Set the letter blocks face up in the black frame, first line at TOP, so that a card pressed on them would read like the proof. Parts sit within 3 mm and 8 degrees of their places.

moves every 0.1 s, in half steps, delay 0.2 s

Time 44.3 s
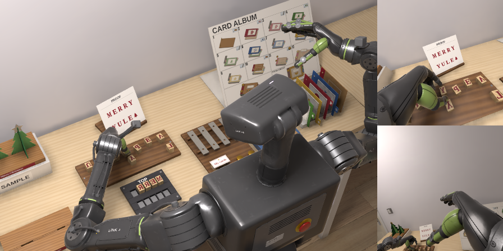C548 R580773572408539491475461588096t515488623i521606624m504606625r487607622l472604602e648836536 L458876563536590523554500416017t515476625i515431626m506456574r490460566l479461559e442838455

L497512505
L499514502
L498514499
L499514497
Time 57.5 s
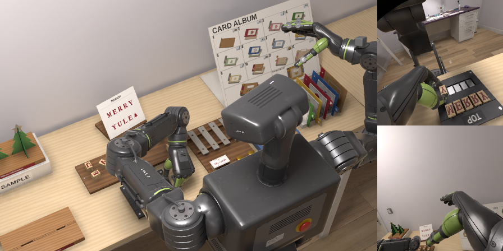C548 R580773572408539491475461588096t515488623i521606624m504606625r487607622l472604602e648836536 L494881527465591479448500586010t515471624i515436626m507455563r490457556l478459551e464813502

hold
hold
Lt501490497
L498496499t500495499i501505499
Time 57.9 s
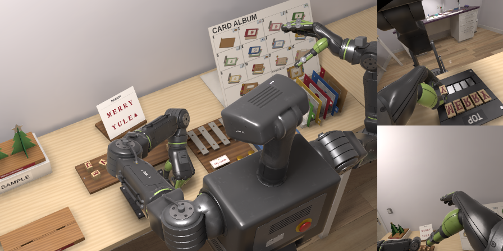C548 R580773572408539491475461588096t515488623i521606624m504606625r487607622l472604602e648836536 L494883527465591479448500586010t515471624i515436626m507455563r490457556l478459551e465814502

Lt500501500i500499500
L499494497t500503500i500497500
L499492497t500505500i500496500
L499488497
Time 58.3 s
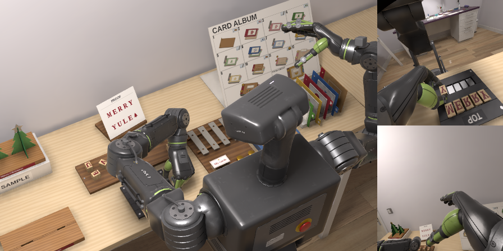C548 R580773572408539491475461588096t515488623i521606624m504606625r487607622l472604602e648836536 L494882527465591479448500586012t515472624i515434626m507455563r490457556l478459551e465813502

L498478496t500502500i500497500m500501503r500502502l500501502
L499470497m500501507r500501504l500501503
L498468499501492498500i500500499m500502507r500503505l501503504e492480502
L498468499500480500500m500500506r500501506l501501505
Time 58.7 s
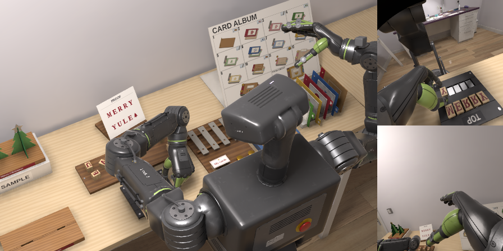C548 R580773572408539491475461588096t515488623i521606624m504606625r487607622l472604602e648836536 L493879527465591479448500586018t515476624i515430626m507456565r490458557l478459552e464812501

L497476501500464500500m500500502r500500504
L497484501500448500500m500500502r500499503l500499503
L496492499498442499500m499500502r500500502l500500502
L496498499498440499500r500500502e464504470
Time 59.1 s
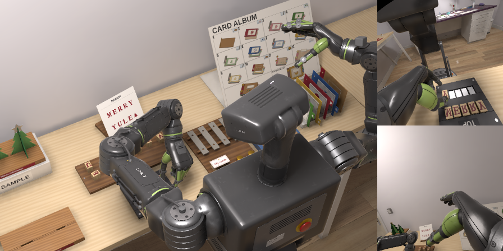C548 R580773572408539491475461588096t515488623i521606624m504606625r487607622l472604602e648836536 L494873528471592472432500573017t515476624i515431625m507457571r490459563l479461558e460809500

L496500499500440500500m500499502
L494498498500442500500r500500501
L495498497500442500500
L495498497500440500500e458502456
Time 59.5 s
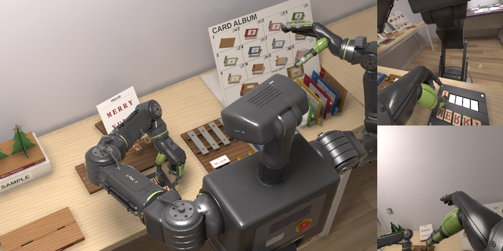C548 R580773572408539491475461588096t515488623i521606624m504606625r487607622l472604602e648836536 L493873528486591461406500535018t515476624i515430625m506457573r490459565l478461559e452810493

L494498498500440500500
L492498497500442500500
L487500498500442500500
L476500503500440500500e462496439
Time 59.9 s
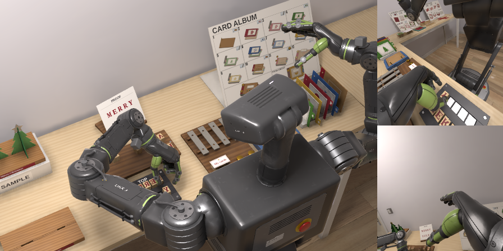C548 R580773572408539491475461588096t515488623i521606624m504606625r487607622l472604602e648836536 L493873528504591459400500490018t515476624i515430625m507456574r490459566l478461559e443811482

L458498508501440498500e465492439
L442498513501442498500e469490440
L427498518500442500500
L418498521500440500500
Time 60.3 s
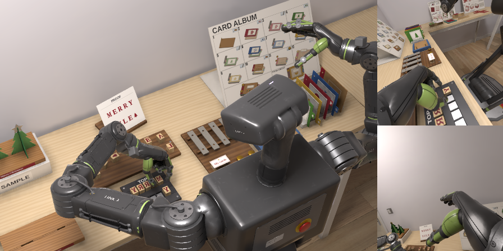C548 R580773572408539491475461588096t515488623i521606624m504606625r487607622l472604602e648836536 L486873529522591464415500447018t515476624i515430625m507456574r490459566l478461559e434810469

L418500521500440500500
L418500521500442500500
L418498521500442500500
L418498521500440500500e490484466
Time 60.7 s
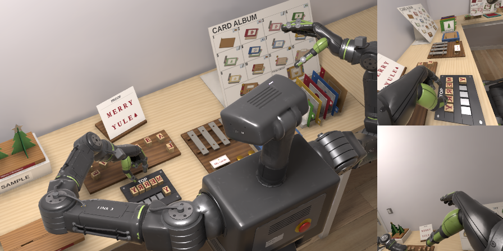C548 R580773572408539491475461588096t515488623i521606624m504606625r487607622l472604602e648836536 L469873535536591477447500415018t515476624i515430625m507456574r490459566l478461559e429809456

L420500520500442500500
L419498522500442500500
L420498520500440500500
L423498520502440501500
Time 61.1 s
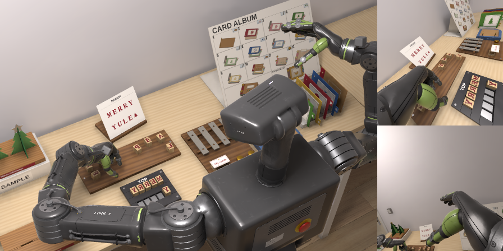C548 R580773571408539491475461588096t515488623i521606624m504606625r487607622l472604602e648836536 L451873540543590495489499401018t515476624i515430625m507456574r490459566l478461559e427806448

L433502517502442501500e496468499
L444506515499446502500
L459508510499458502500
L475510507502472501500
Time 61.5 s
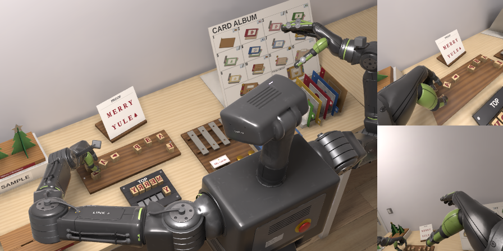C548 R580773571408539491475461588096t515488623i521606624m504606625r487607622l472604602e648836536 L435874545541590514533499406018t515476624i515430625m507456574r490459566l478461559e426801445

L489508502502486501500
L497502501500496500500
hold
hold
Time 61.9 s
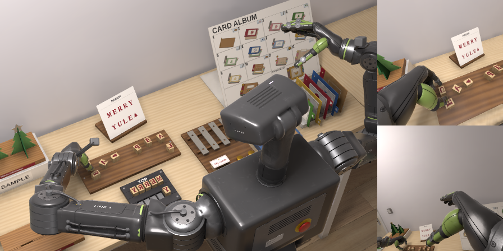C548 R580773572408539491475461588096t515488623i521606624m504606625r487607622l472604602e648836536 L430876547538590521550500413018t515476624i515430625m507456574r490459566l478461559e426797448

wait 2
L496502502
L493506507502498501500
L493510507
L494512505
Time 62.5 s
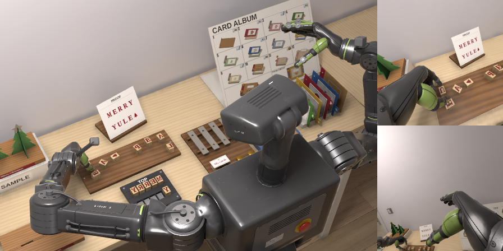C548 R580773571408539491475461588096t515488623i521606624m504606625r487607622l472604602e648836536 L429876548538590521549500413018t515476624i515430625m507456574r490459566l478461559e426797449

L496514502
L498514499
L501512498
L501512498t500495500i500504500
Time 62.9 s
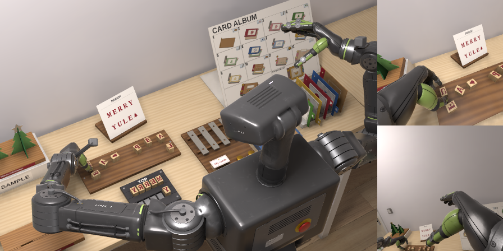C548 R580773572408539491475461588096t515488623i521606624m504606625r487607622l472604602e648836536 L428879549537590522550500414018t515476624i515430625m507456574r490459566l478461559e427800451

Li500509500
Li500503500
Lt500499500i500501500
Lt500495499i500503499
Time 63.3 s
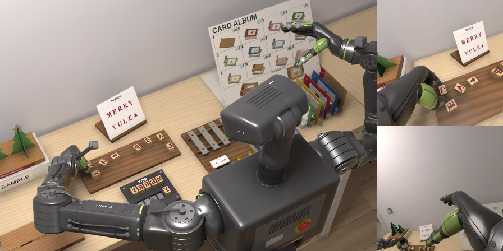C548 R580773571408539491475461588096t515488623i521606624m504606625r487607622l472604602e648836536 L428882549537590522550500414013t515473624i515434625m507456574r490459566l478461559e427801451

Lt501491498i501508498m500500497r500500497l501500498
Lt501488497i502511497
L499490497i502511497m500500497r500500497l501499497
L499480497t501489497i502512497m500500497r500500497
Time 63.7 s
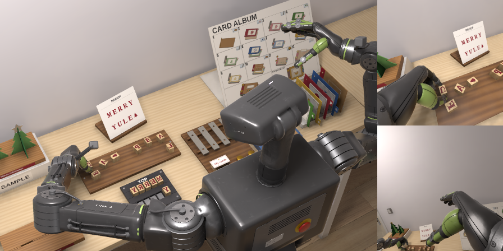C548 R580773571408539491475461588096t515488623i521606624m504606625r487607622l472604602e648836536 L428882549537590522550500414011t515471624i515435625m507456573r490459565l479461559e427801451

L501468498m500500497l501500498
L504462498500502500500i501511497m500500497r500500497l500500498
L511466495500510500500m500500497l500500498
L518478491500520500500m500500497r500499497l500500498
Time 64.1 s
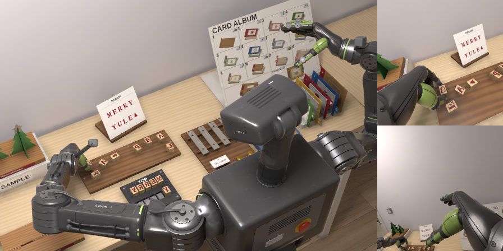C548 R580773572408539491475461588096t515488623i521606624m504606625r487607622l472604602e648836536 L428878549537590522550501414010t515471624i516436625m507456569r490459561l479460556e427799450

L535488485500536500500
L550490481500552500500m500500497r500499498l500499498
L563492473500560500500
L572494470500562500500e503518502
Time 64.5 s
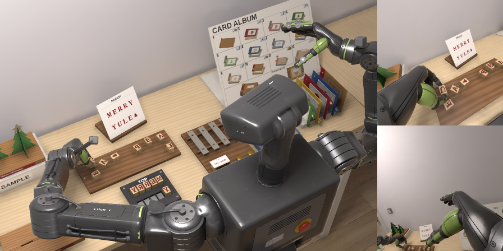C548 R580773571408539491475461588096t515488623i521606624m504606625r487607622l472604602e648836536 L432873547540590516536500407010t515471624i515436625m507456566r490459558l479460553e426801447

L577496470500560500500m500499499r500499499l500499499e504514515
L578498471501560498500e506514516
L578500469500560500500
L578498469500560500500
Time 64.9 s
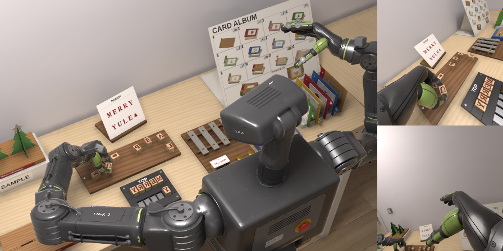C548 R580773571408539491475461588096t515488623i521606624m504606625r487607622l472604602e648836536 L447872541542591497492500400010t515471624i515436625m507456563r490458557l478459552e427805447

L578496469500560500500
L579498467500560500500
L578500469500560500500e514506546
L578500469500560500500e517502553
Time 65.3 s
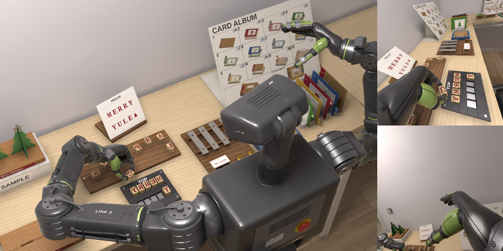C548 R580773572408539491475461588096t515488623i521606624m504606625r487607622l472604602e648836536 L465872534536591478448500415010t515471624i515436625m507455563r490458557l478458551e428808453

L570498473500558500500e520504555
L560498476500558500500e523506558
L544496482500560500500e528504561
L530496489498560499500e535504566
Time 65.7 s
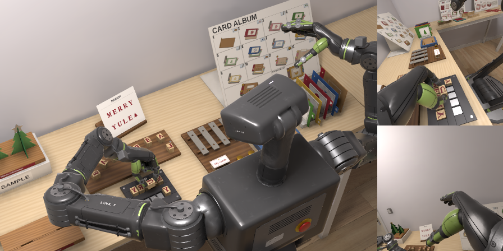C548 R580773572408539491475461588096t515488623i521606624m504606625r487607622l472604602e648836536 L481873527523591465416500446010t515471624i515436625m507455563r490458557l478458551e432809463

L516498494498560499500e539504566
L507500497500558500500e540502562
L504498498502558501500
L504496498500558500500
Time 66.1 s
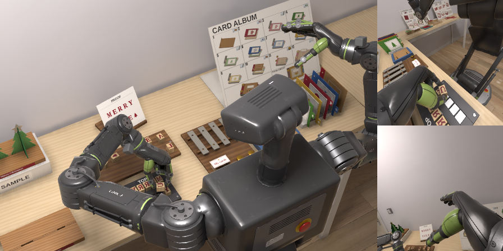C548 R580773572408539491475461588096t515488623i521606624m504606625r487607622l472604602e648836536 L488872524505590458401501490010t515471624i515436625m507455563r490458557l478458551e439810477

L505498496500560500500
L505498496500560500500e543494547
L505498496502560501500
L503498495502560501500
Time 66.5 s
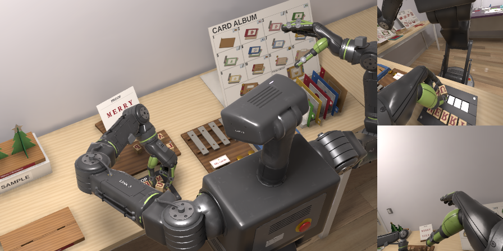C548 R580773572408539491475461588096t515488623i521606624m504606625r487607622l472604602e648836536 L488872524486591460406501535010t515471624i515436625m507455563r490458557l478458551e448810488

L503502495500558500500
L503504495499556502500e534492528
L501510496499542502500
L501514496500526500500
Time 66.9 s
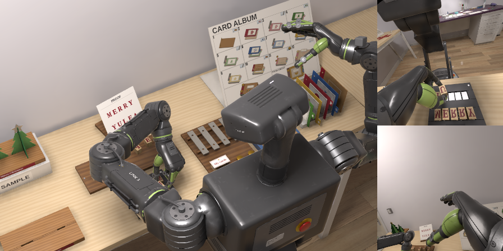C548 R580773572408539491475461588096t515488623i521606624m504606625r487607622l472604602e648836536 L488873524470591471431501572010t515471624i515436625m507455563r490458557l478458551e455809496

L501518496500512500500
L499520497
L499518497
L499514497
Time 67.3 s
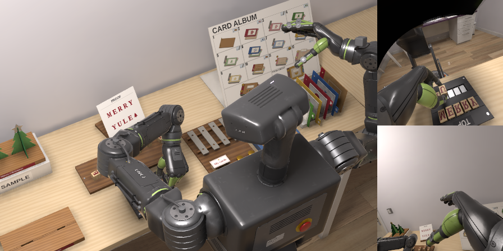C548 R580773572408539491475461588096t515488623i521606624m504606625r487607622l472604602e648836536 L488876524464591478449501586010t515471624i515436625m507455563r490458557l478458551e459810499

L499508497
hold
hold
hold
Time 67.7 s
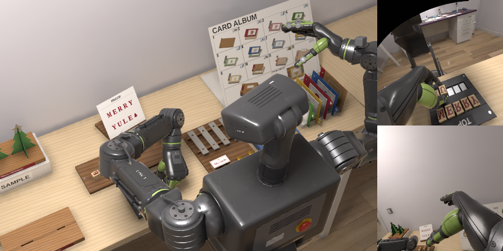C548 R580773572408539491475461588096t515488623i521606624m504606625r487607622l472604602e648836536 L488879524464591478449500586010t515471624i515436625m507455563r490458557l478458551e460812499

L498500499
L500502500
L501506498500498500500
L499508497
L498510499
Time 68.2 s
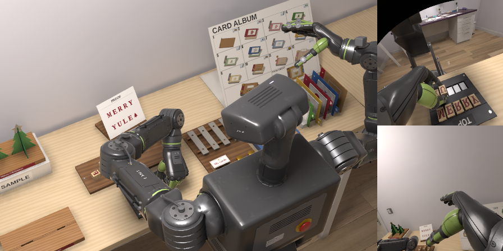C548 R580773572408539491475461588096t515488623i521606624m504606625r487607622l472604602e648836536 L489880525464591478449500586010t515471624i515436625m507455563r490458557l478458551e461812499

L499510497
L499508497
hold
hold
